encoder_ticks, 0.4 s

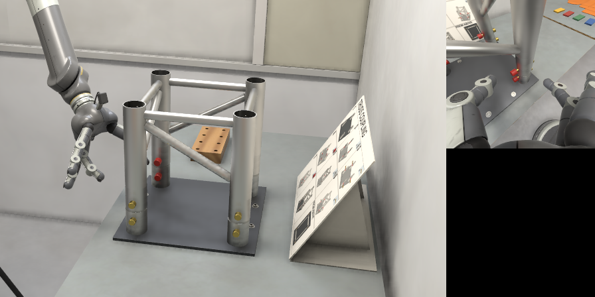R joints -77 85 -39 120 85 -15 126, 530 31 141, 61 -56 -56, -70 -71 -5, 96, tips 0 -61 176, 30 124 157, 0 58 178, -30 123 158. Torso joints 982. Base. Camera 873 -1245 775, -7 91 -41, 99 9 4
1172,3020,1603,3411,3020,1876,3485,96,0,-61,176,30,124,157,0,58,178,-30,123,158,982,0,0,2048

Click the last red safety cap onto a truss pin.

1271,2988,1672,3462,2745,1674,3720,97,0,-62,176,30,124,158,0,59,178,-30,125,157,984,0,0,2048
